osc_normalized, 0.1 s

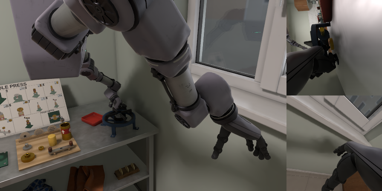R 487 -385 300, 0 0 -100, 100 0 0, 96, tips 15 -12 123, 26 105 124, 5 106 125, -16 106 122, -40 102 103. L 286 461 17, 78 -37 -50, 39 92 -8, 0, tips 32 -81 85, 30 -142 97, 5 -41 65, -11 -37 58, -27 -36 55. Base. Camera 147 -830 674, 17 91 -37, 98 -19 -1

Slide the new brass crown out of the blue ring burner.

[0.000, 0.000, 0.000, 0.000, 0.000, 0.000, -1.00, 0.000, 0.000, 0.000, 0.000, 0.000, 0.000, 0.000, 0.000, 0.000, 0.000, 0.000, 0.000, 0.000, 0.000, 0.000, 0.000, 0.000, 0.000, 0.000, 0.000, 0.000, 0.97, 0.000, 0.005, -0.007, 0.000, -0.009, -0.008, 0.000, 0.006, -0.007, 0.000, 0.000, 0.000, 0.000, 0.000, 0.000, 0.000, 0.000, 0.000]
